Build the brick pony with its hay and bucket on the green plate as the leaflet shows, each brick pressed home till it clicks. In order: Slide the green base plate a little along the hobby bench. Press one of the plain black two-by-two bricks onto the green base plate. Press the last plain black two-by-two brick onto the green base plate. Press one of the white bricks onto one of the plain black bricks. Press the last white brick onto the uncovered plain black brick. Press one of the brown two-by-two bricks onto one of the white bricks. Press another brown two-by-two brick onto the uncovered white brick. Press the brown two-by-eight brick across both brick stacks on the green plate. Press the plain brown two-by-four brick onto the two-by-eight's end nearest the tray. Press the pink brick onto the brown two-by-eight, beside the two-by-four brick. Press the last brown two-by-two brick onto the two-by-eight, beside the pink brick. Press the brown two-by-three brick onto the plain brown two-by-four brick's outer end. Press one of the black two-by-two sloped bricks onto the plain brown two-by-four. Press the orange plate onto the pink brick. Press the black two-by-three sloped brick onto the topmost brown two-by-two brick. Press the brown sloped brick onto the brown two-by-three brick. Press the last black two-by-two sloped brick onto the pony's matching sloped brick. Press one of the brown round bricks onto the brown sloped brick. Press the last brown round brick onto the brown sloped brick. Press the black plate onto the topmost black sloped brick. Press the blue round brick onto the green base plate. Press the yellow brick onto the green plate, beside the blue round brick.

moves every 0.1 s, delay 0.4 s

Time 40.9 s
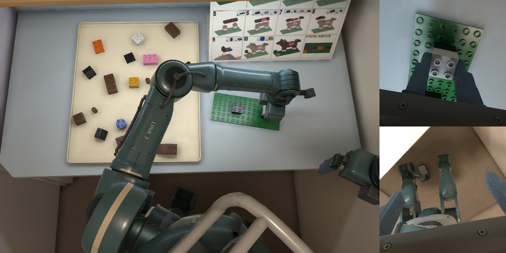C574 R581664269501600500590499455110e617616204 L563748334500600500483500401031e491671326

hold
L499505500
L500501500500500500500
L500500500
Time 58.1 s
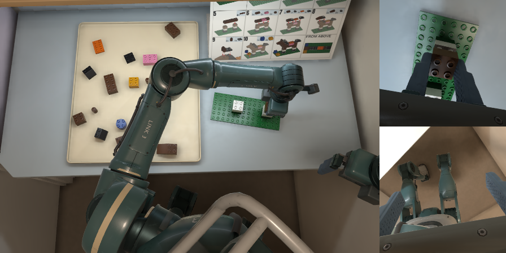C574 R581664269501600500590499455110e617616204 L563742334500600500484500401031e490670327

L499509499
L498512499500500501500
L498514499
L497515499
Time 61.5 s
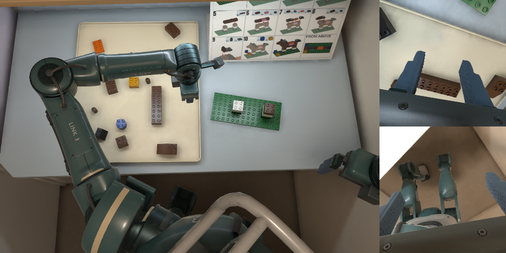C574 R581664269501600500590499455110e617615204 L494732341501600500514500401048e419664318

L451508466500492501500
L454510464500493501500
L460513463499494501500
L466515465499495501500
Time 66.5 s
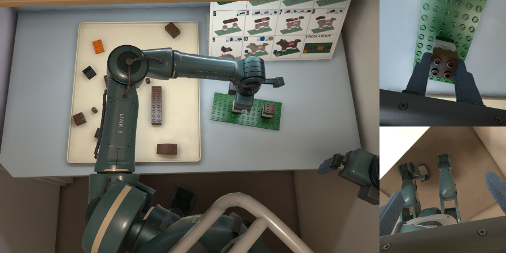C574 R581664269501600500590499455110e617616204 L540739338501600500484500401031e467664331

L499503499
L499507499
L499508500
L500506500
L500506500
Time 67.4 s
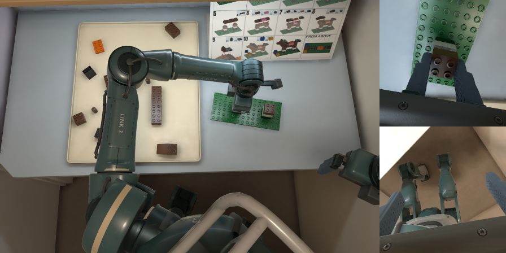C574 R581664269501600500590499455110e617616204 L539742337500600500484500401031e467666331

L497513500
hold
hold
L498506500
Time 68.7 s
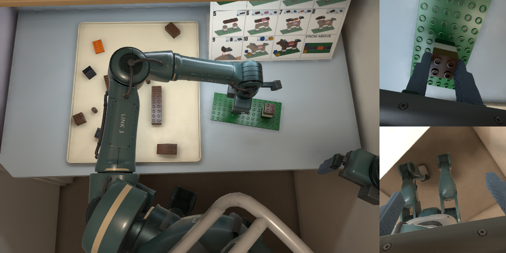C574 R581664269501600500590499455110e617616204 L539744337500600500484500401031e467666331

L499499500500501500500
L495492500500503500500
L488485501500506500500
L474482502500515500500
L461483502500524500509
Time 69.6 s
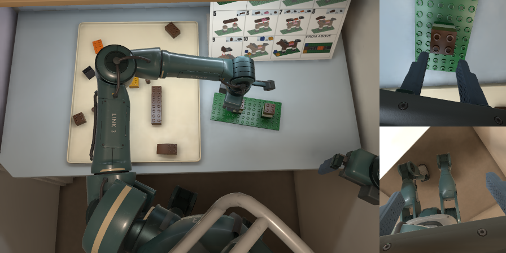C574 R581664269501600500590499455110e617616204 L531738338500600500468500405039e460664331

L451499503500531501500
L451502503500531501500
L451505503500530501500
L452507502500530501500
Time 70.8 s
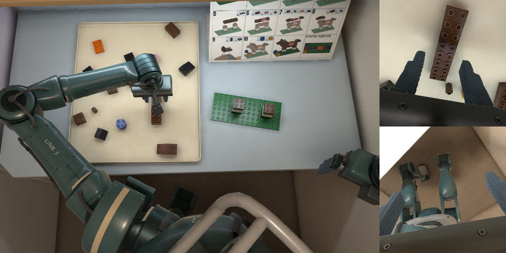C574 R581664269501600500590499455110e617615204 L475741340500600500400500497048e408669309

L500500500500500500500
L500502500
L501512499
L501522498e506502505
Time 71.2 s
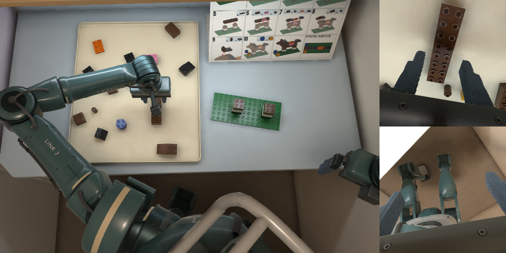C574 R581664269501600500590499455110e617615204 L474743341500600500400500499048e408670309

L500524498e504501504
L500519500
L500512500
L500507500
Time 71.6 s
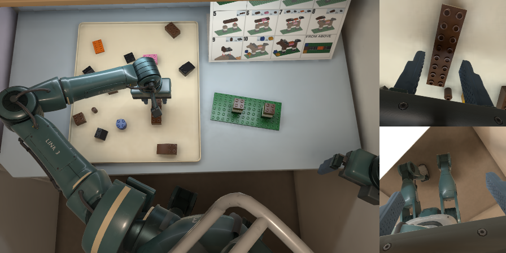C574 R581664269501600500590499455110e617615204 L474748340500600500400500498048e409671310

hold
hold
L500499500500500500472
hold
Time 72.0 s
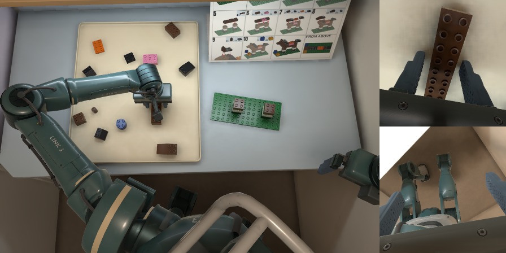C574 R581664269501600500590499455110e617615204 L474754340500600500400500498048e410671311

L500500500
hold
hold
hold
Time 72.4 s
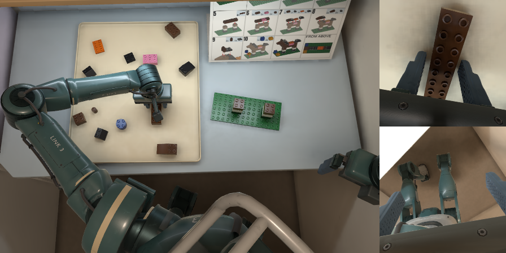C574 R581664269501600500590499455110e617615204 L474754340500600500400500498040e410671311

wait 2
L504491500500498500500
L510480499500495500500
L525471498500486500500
L540467497500476500500
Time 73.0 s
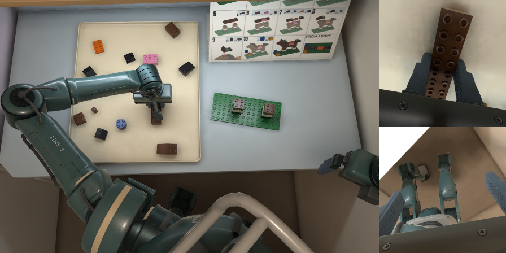C574 R581664269501600500590499455110e617615204 L474754340500600500400500498031e410671311

L550470496499471500500e537483525
L555475496499469499500
L558480496500469499500
L560483495500469499500
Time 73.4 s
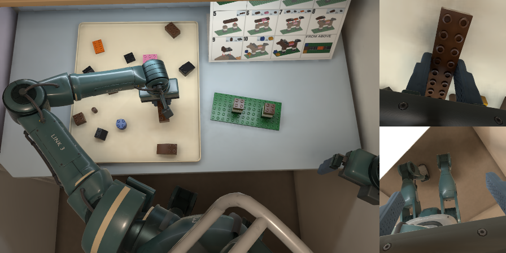C574 R581664269501600500590499455110e617615204 L484743339500600500403500478031e415668315

L560487495500469499500
L560489496500469499500e556489512
L561492496500468499500
L560495496500469499500
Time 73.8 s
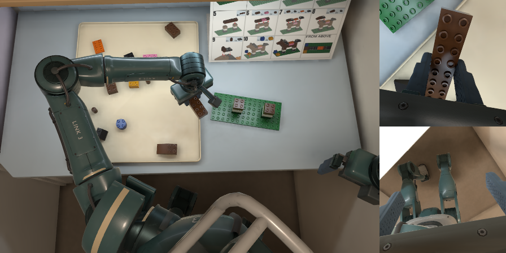C574 R581664269501600500590499455110e617616204 L509734338500600500423499437031e436662326

L557501496500472499500
L549507497500477500500
L533512498500485500500
L517512499500493499500
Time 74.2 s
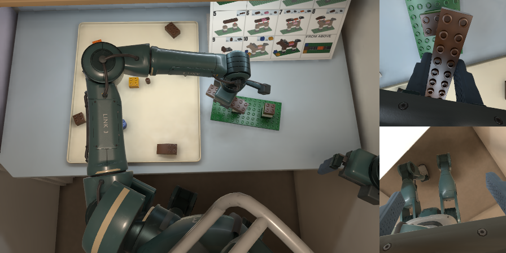C574 R581664269501600500590499455110e617616204 L535730336500600500460500408031e462659330

L506508500
L501503501
hold
hold
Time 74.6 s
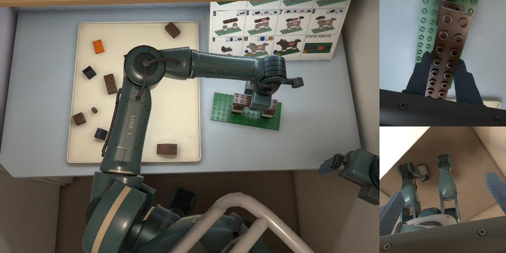C574 R582664269501600500590499455110e617616204 L551734335500600499483499402031e477662329

L499503500
L499506501
L500508501
L500507500
L500506500
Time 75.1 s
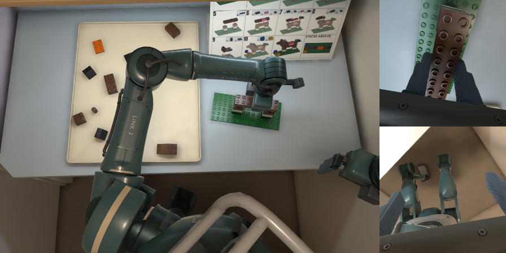C574 R581664269501600500590499455110e617616204 L551735335500600500483500401031e478662329

L500506500501500500500
L499508500
L498511500500500500500
L497515500499500501500
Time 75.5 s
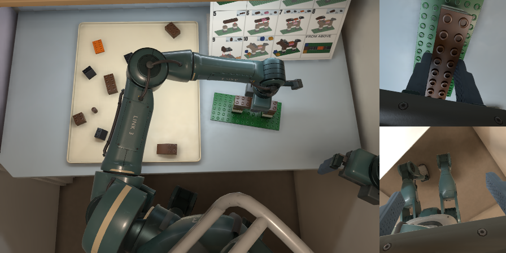C574 R581664269501600500590499455110e617616204 L551738335500600499483499401031e478664329

L496517499
L496516499
L496514499
L498508500499500501500
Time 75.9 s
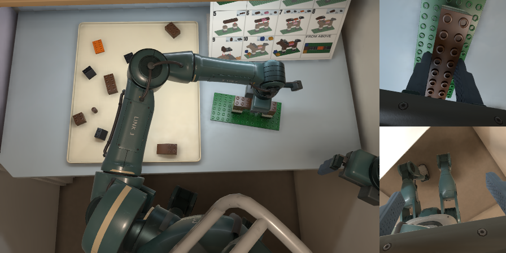C574 R581664269501600500590499455110e617616204 L551739336500600501483501401031e478664329

L499501500499500500500
L500500500
hold
hold
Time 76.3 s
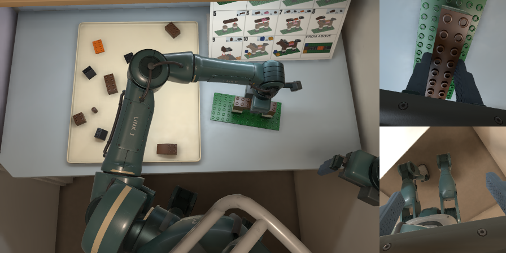C574 R581664269501600500590499455110e617616204 L551739336500600500483500401031e478665329

hold
L500500499500500500510
L500500499500500500508
hold
hold
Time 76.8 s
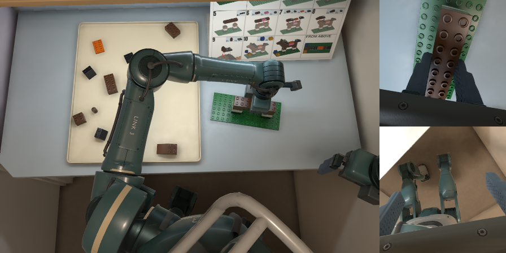C574 R581664269501600500590499455110e617616204 L551739336500600500483500401031e478665329

L499498501
L495492502500501500500
L488484503500502500500
L471481506500507500500e470484502
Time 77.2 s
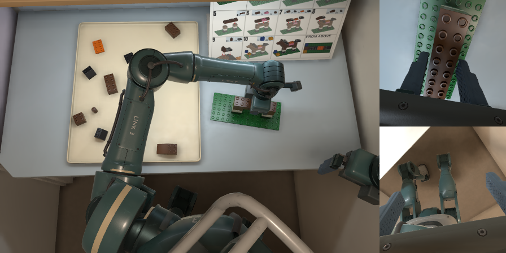C574 R581664269501600500590499455110e617616204 L551739335500600500483500401039e478665329

L454482509500512500509e454484502
L445486510500515500500e445493501
L443491511500516500500e443497497
L441495512500516501500
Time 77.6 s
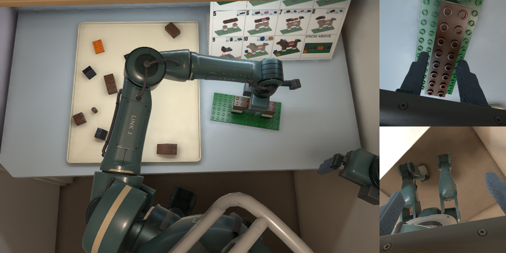C574 R581664269501600500590499455110e617616204 L547734336500600500481500402039e471661330

L440498511500517501500
L440500511500517501500
L442502511500516501500
L441503511500517501500
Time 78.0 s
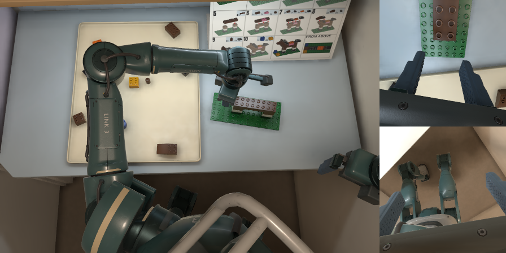C574 R581664269501600500590499455110e617616204 L524729341501600500459501409048e447658329

L441504511500517501500
L441505511500516501500e458509473
L442506512500516501500e464509473
L442507512500517501500e467512472
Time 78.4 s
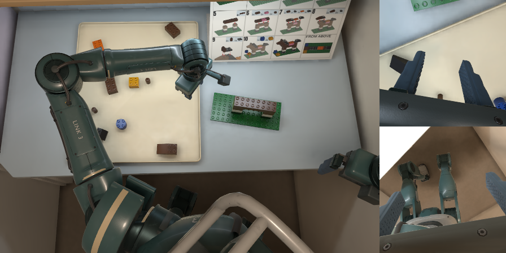C574 R581664269501600500590499455110e617616204 L498729345500600500438500422048e424662320

L442509511500517501500e470513471
L442511511500517501500e474513472
L443513511500517500500e478512474
L447516510500514500500
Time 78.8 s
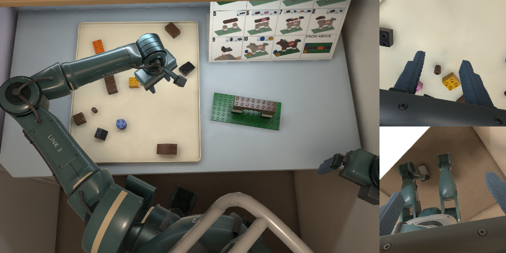C574 R581664269501600500590499455110e617616204 L475731349500600500422500437048e411666311

L454518508500511501500
L469516506500507501500
L484513504500504501500
L494508502
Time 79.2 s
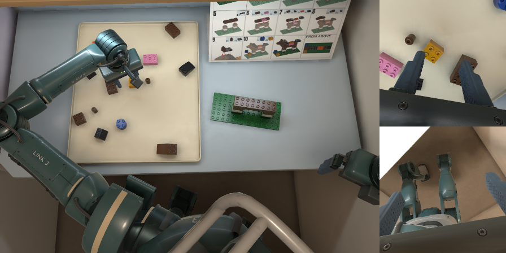C574 R581664269501600500590499455110e617615204 L451735354501600500409501458048e399671299

L498503500
hold
hold
L501511501500501500500
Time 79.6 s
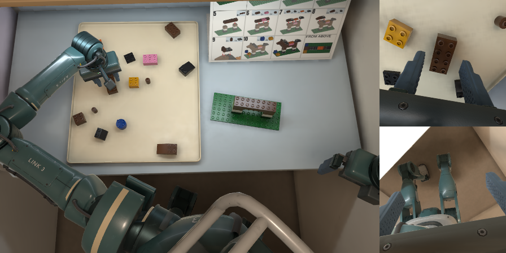C574 R581664269501600500590499455110e617615204 L436743356500600500405500470048e396674294

L502522501500502500500
L502524501
L501520500
L500513500
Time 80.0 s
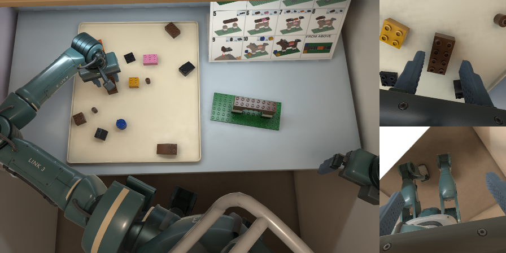C574 R581664269501600500590499455110e617615204 L436743356500600500405500470048e396674294

L500507500
hold
hold
L500500500500500500472
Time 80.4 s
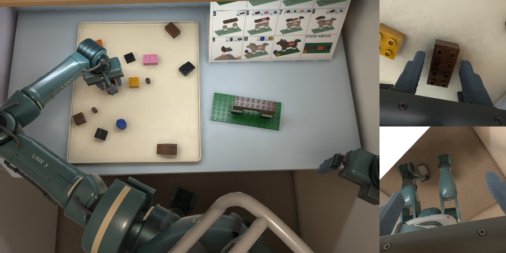C574 R581664269501600500590499455110e617615204 L436753356500600500404500471048e398674297

hold
hold
hold
hold
